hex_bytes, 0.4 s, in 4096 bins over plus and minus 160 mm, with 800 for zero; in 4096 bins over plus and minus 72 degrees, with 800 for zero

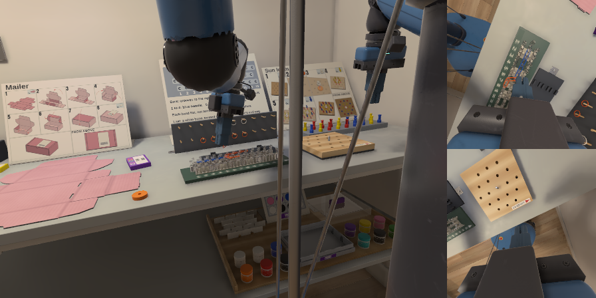R 374 87 649, 0 99 14, 100 0 -2, 2. L -18 168 647, -20 97 -12, -53 -1 85, 2. Base. Camera 250, -2 28 96, 100 8 0

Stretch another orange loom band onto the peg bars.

800800800800800800F047F17BB7F96E37A9AA9F0A800800800
